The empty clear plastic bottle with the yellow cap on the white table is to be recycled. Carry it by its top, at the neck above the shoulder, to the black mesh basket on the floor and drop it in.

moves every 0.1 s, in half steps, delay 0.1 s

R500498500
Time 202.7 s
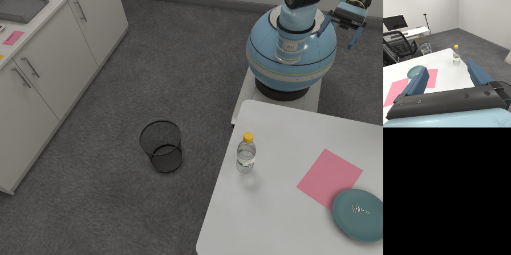C554 R600667446441529425420494560094e611573566

R490500493503500497500
R476504481507500494500
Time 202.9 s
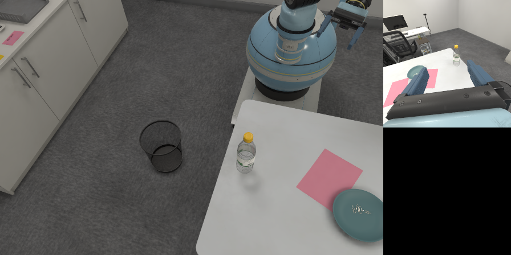C554 R600668446441529425420494560094e611573566

R459508465511502490500
R446512453514502487500
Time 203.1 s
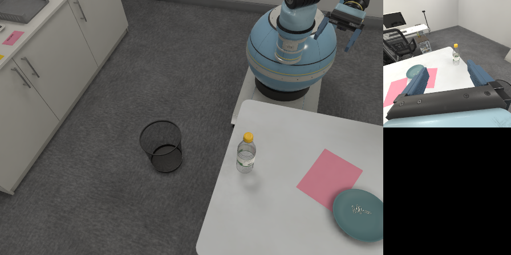C554 R597668443442533426420494560094e611573566

R434514445518502484500
R428514440520504480500
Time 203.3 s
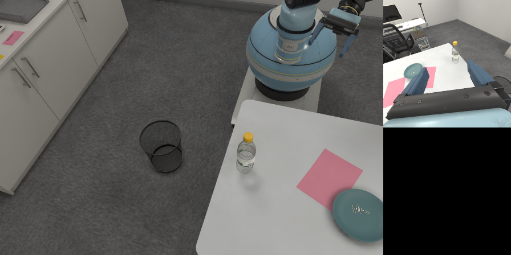C554 R591670438443541429421495561094e611573563

R423516436522504479500
R424516434521502481500
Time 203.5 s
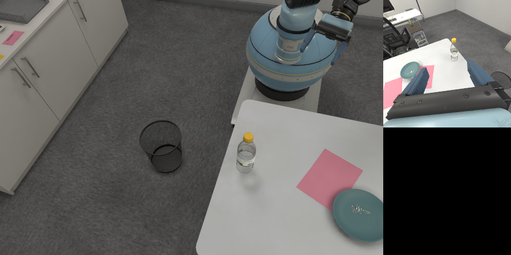C554 R583672431445550433421496562094e610574559

R425516437521502481500
R429516439520502480500
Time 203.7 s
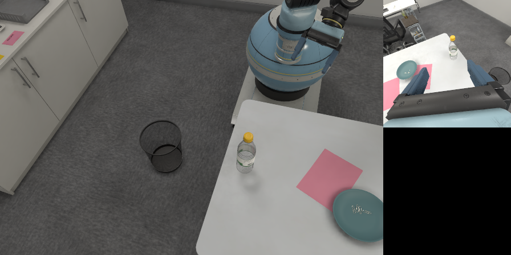C554 R572675422449562440422497562094e610575549

R431516442519502482500
R431518442519502482500
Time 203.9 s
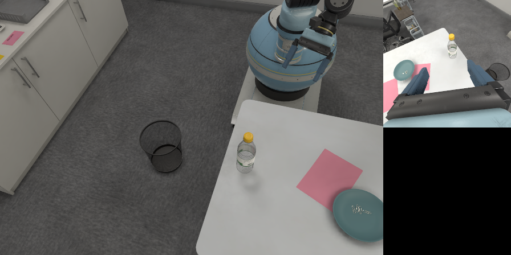C554 R565677416453569445422498563094e608577541

R431518442519504482500
R429522439521504481500
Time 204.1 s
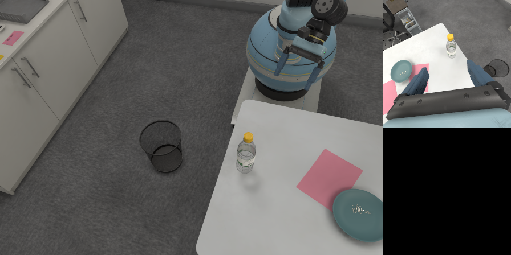C554 R557679409457576450423498564094e604579533

R429526439522502479500
R427530438522502479500
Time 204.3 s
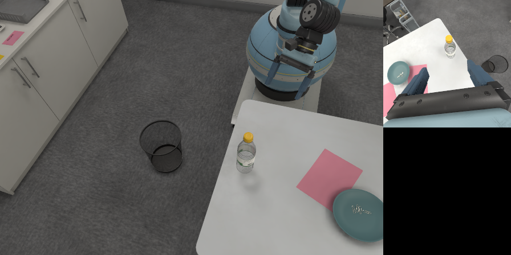C554 R549682402463583458424499565094e597583523

R432530440521502481500
R437536444519502482500
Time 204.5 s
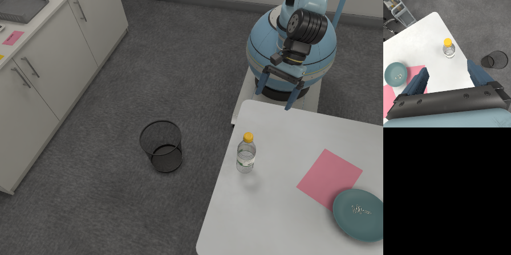C554 R542686396469588465424499565094e589588514

R443538451516502483500
R452538460513502486500
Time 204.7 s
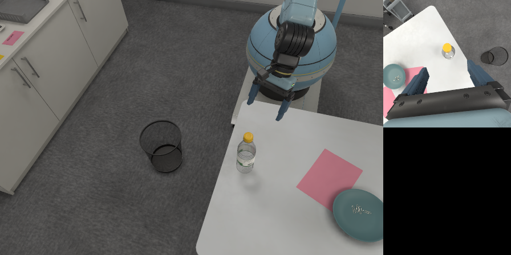C554 R536690390474592471425500566094e581594506

R464536467508502491500
R476532479
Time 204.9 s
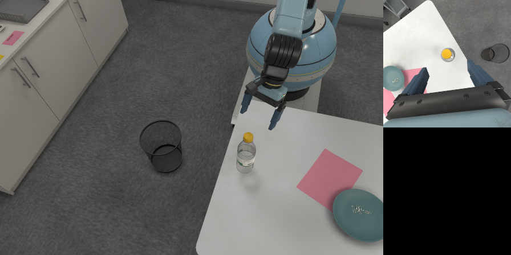C554 R532694387478594475425500566094e576600501

R486526487
R493512495
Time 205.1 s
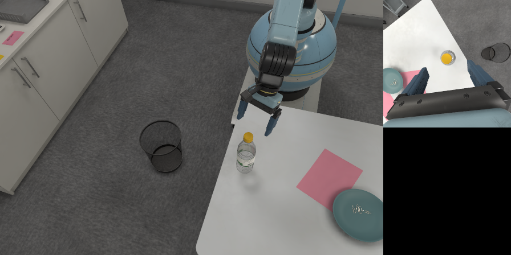C554 R530698385478594475425500566094e575602499

hold
hold
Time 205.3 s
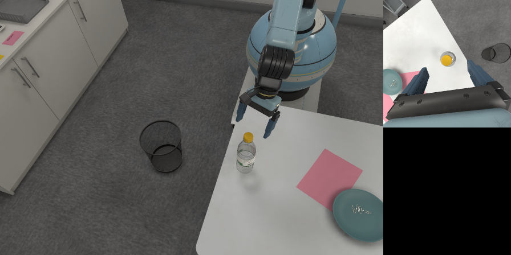C554 R529698385478594475425500566094e574602498

R502496501
hold
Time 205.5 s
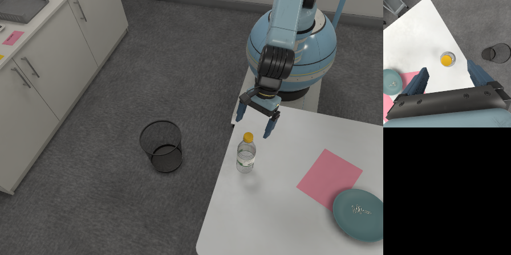C554 R529698385478594475425500566094e574602498

hold
R501494503
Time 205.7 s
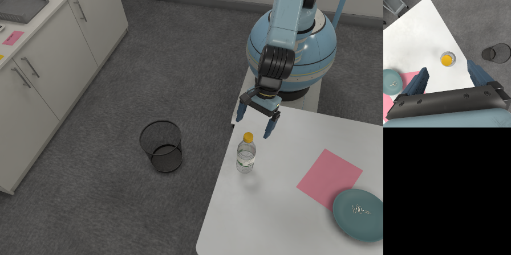C554 R530698385478594475425500566094e574602498

R501492503
hold
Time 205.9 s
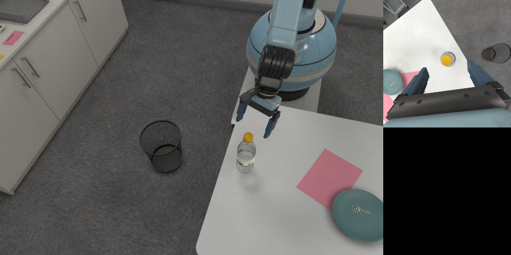C554 R530698385478594475425500566094e575602498

R502496501
hold
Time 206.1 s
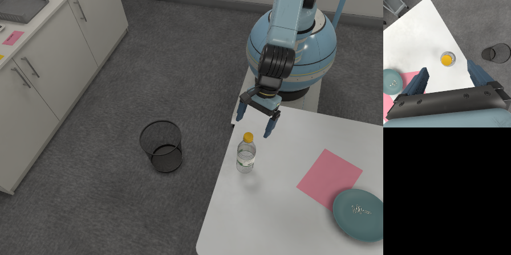C554 R530698385478594475425500566094e575602499

R500498500502500501461
R495508496
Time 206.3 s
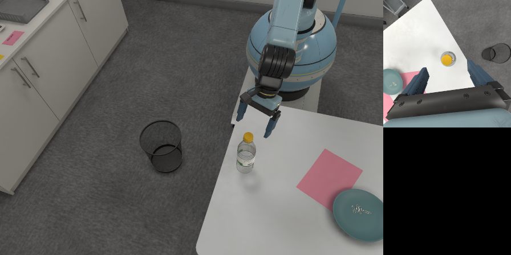C554 R530698385478594475425500566094e575602498

R491524492500500500500
R488538488
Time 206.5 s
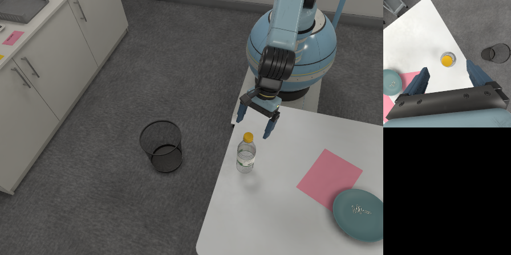C554 R529699384478594475425500566086e574603498

R485546485
R487546486
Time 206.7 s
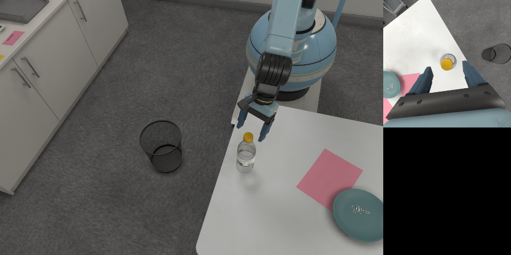C554 R527705382478594475425500566063e572606494

R488540488
R493530491
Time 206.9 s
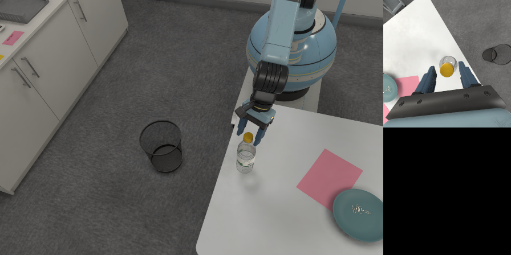C554 R526710381478594475425500566055e571609492

R494522493
R499510497
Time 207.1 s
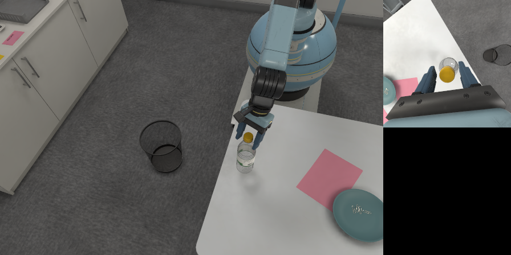C554 R525713380478594475425500566055e570611490

R500502500
hold
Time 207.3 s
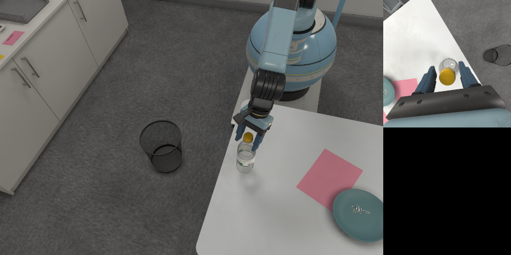C554 R525714379478594475425500566055e570611490

R499496502500500500460
R501496503500500500460
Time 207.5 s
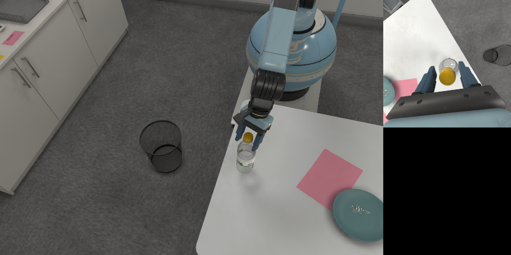C554 R525714379478594475425500566055e570611490

R501498503500500500460
R502496501500500500460
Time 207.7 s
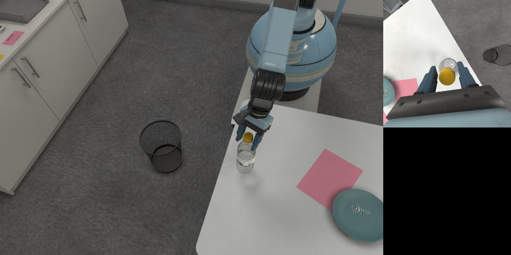C554 R525714380478594475425500566045e570611490

R500496500500500500460
hold
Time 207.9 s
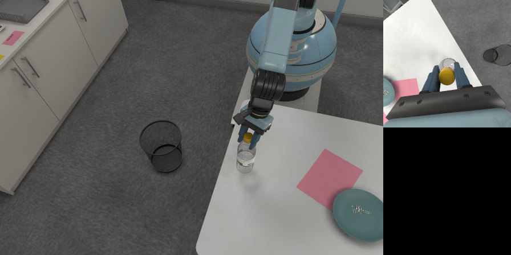C554 R525714379478594475425500566033e570611490

hold
hold
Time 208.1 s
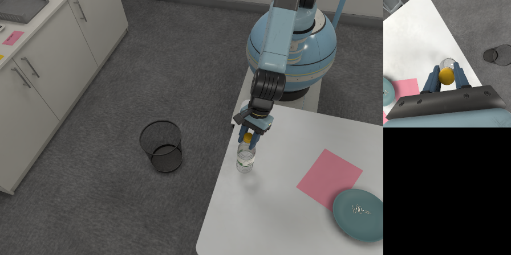C554 R525714379478594475425500566032e570611490

hold
R498480504
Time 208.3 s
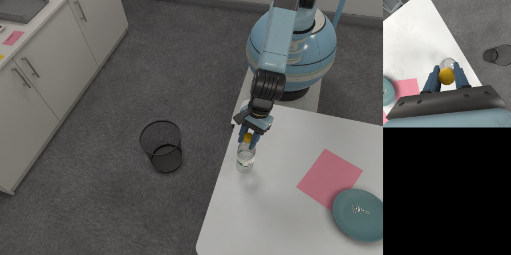C554 R525714379478594475425500566032e570611490

R494460508
R485444520500502500500
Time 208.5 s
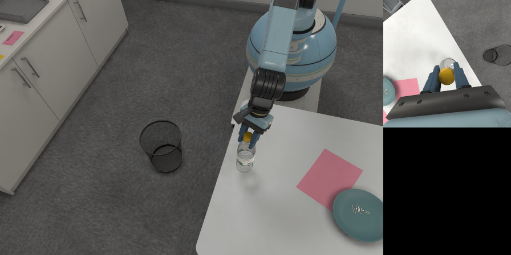C554 R525711380478594475425500566032e570611490

R473444532500506500500e504472530
R454448552498510499500e499468539
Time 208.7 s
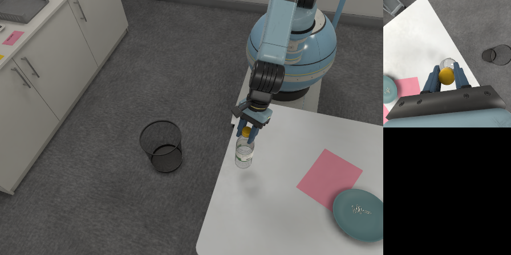C554 R522704383477594476427500568032e570607494

R439460570498512499500
R427474582500512500500
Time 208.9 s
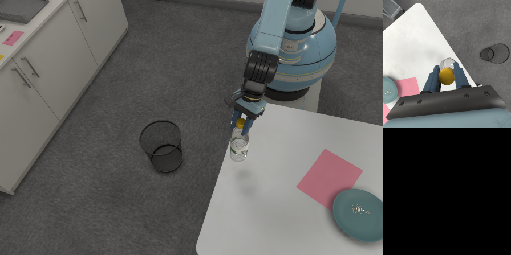C554 R517701388477594476429501570032e570605497

R426486586500514500500
R423496587499516497500
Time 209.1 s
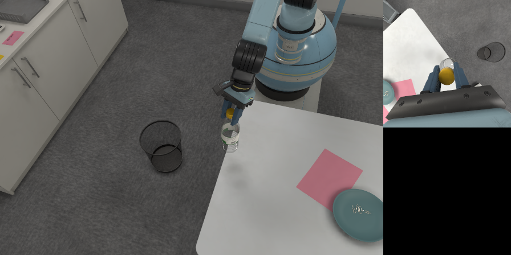C554 R510699397476594477432501573032e568602502

R423498587498516499500
R422504588498516499500
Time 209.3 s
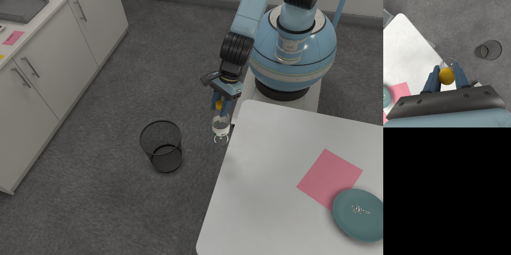C554 R499699408475594478438502578032e565598509

R423506587498516499500
R422510588499516497500
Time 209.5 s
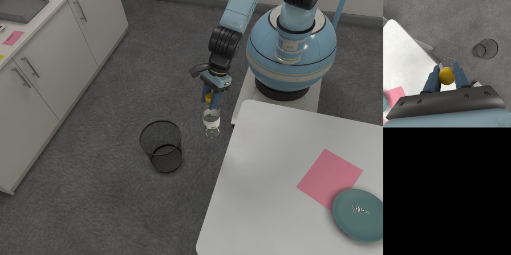C554 R491700418474594478442503582032e562597514

R426512586498514499500
R426516586498514499500e477496527
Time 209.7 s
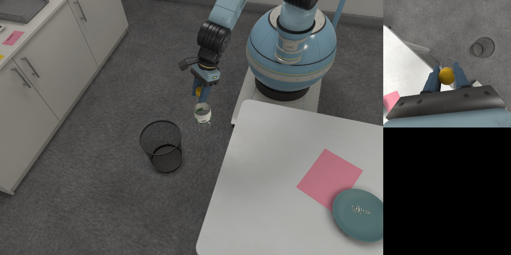C554 R485702424474594479446503584032e561597516

R426520586498516499500
R427526584498516499500
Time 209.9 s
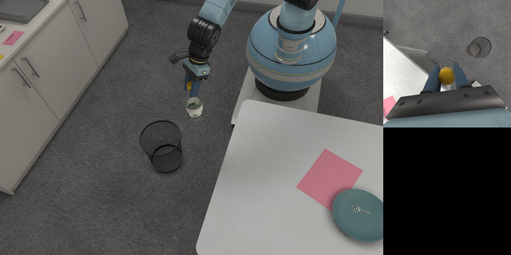C554 R477704433473594480450504587032e558596519

R427530584498516499500
R427536582498516499500
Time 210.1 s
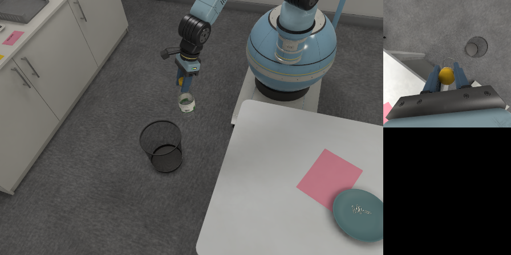C554 R468708444472594481457505590032e553597523

R427540582498514499500
R431544579498514499500
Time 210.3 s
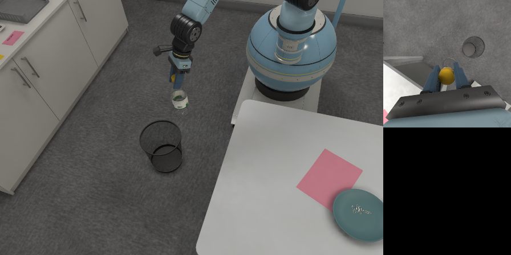C554 R462711451471594482461506592032e551598524

R432548577498514499500
R435554574498514499500e444526528
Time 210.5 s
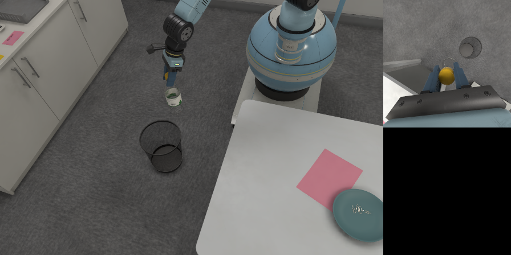C554 R453718461471594483467507594032e543601527

R436562572497514501500e441532527
R442568569497512501500e439536526
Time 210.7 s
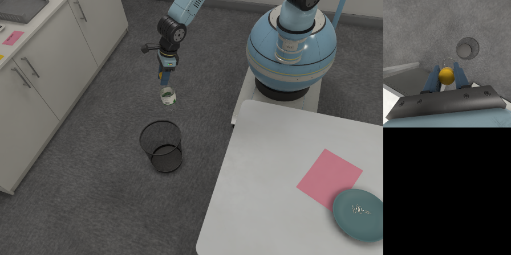C554 R446725469470594484472508596032e537604531

R444574563498510499500e437542525
R447578562498512499500
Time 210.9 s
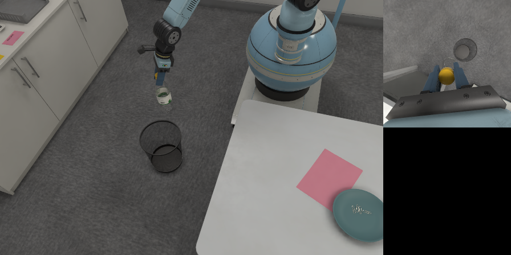C554 R440733476470594484476508597032e530609533

R449582558498510499500
R454586552497510501500
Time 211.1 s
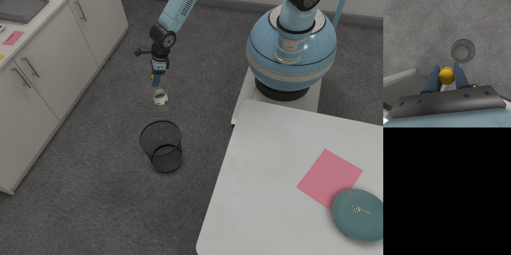C554 R436740480469594485479509597032e527611534

R456592551500510500500
R463594545500508500500e443564510
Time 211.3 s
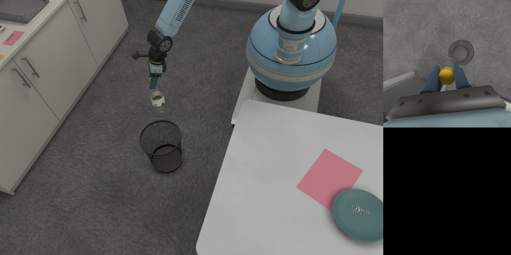C554 R431749486469594485482510598032e521617535

R463596545500508500500
R468600538499506502500
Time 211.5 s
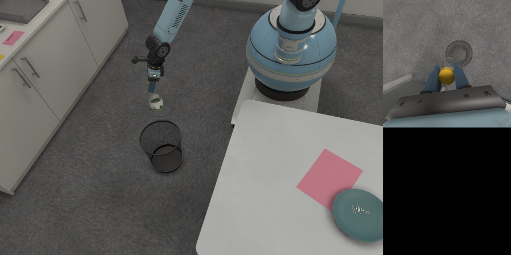C554 R426762492469594487486509599032e512627537

R473604532499506502500
R477606529
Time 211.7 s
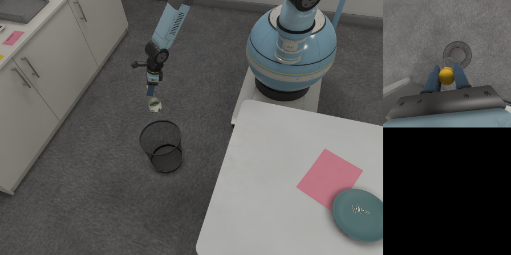C554 R423771494468594487487509599032e509631537

R479606524500504500500
R482606521500504500500
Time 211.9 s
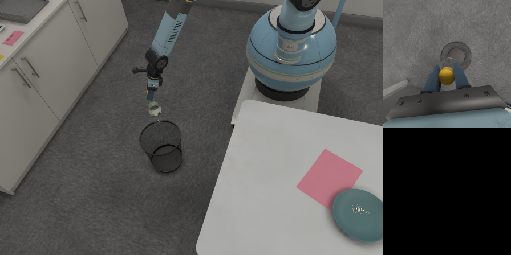C554 R420786498468594488489510599032e502644536

R485608520
R486610518499502502500
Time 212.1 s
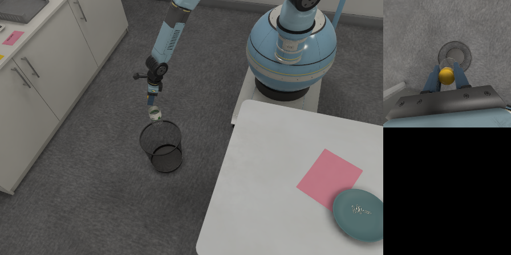C554 R418797500468594488490510599032e498653536

R489610515
R493610510499502502500
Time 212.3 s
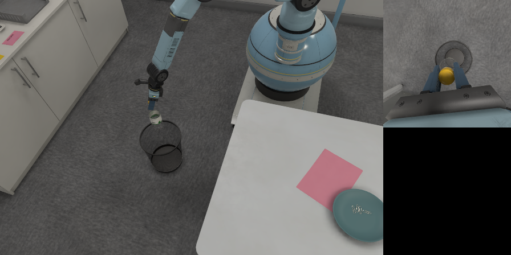C554 R417807501468594488491510599032e496658535

R495610507
R497610503
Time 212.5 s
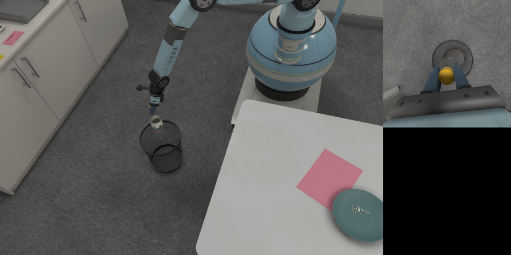C554 R417819502467594488492510599032e493669535

R498610506
R498606504499502502500
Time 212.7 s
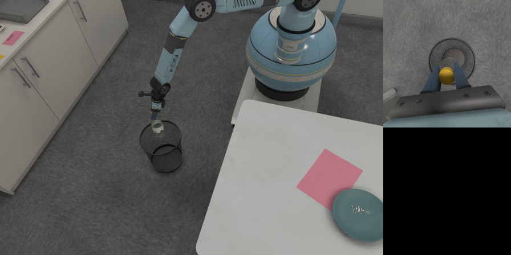C554 R416834502467594488492510599032e491685534

R499600502
R501588498
